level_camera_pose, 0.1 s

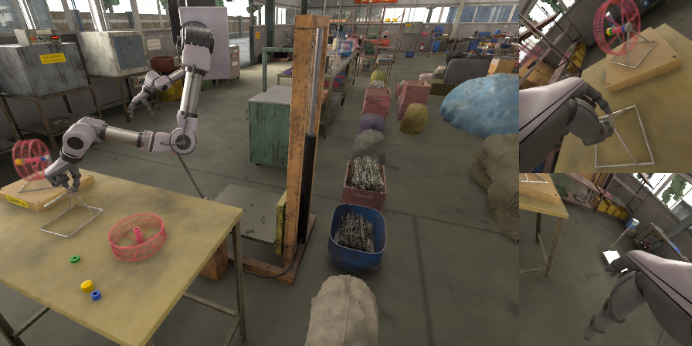R -711 479 1590, 0 100 0, -97 0 -25, 96, tips 15 -12 123, 26 105 124, 5 106 125, -16 106 122, -40 102 103. L -671 507 809, 0 100 0, 100 0 -3, 6, tips 12 -32 123, 22 -62 125, 5 -44 63, -12 -43 56, -28 -39 52. Base. Camera 625, 0 49 87, 100 1 0
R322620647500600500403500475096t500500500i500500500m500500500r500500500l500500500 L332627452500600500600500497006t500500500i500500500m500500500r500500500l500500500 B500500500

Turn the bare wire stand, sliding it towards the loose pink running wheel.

L334626453500600499599500512000t506476491i498524490l500501500
